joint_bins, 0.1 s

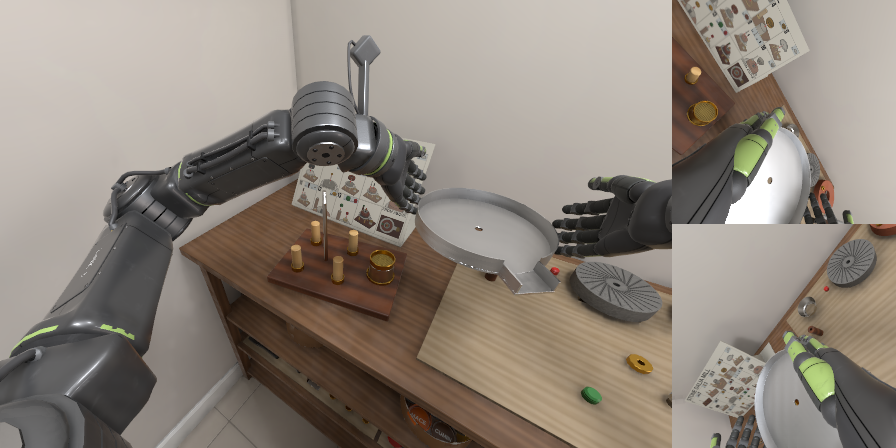R joints 63 15 -19 119 48 -105 137, 503 -44 353, 36 91 -18, 67 -39 -63, 30, tips 56 104 74, 27 144 96, 4 153 102, -18 146 97, -40 123 85. L joints 90 46 -59 120 68 -70 158, 505 53 356, 38 -91 -17, -67 -40 62, 30, tips 55 -104 74, 26 -144 97, 4 -153 102, -18 -144 99, -40 -121 86. Torso joints 362. Base. Head 28 36. Camera 101 41 527, 72 38 -58, 47 -89 0

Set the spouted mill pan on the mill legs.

128 128 128 128 128 128 128 79 128 128 128 128 128 128 128 128 128 128 128 128 128 128 128 128 128 128 128 128 128 128 77 128 128 128 128 128 128 128 128 128 128 128 128 128 128 128 128 128 126 131 128 128
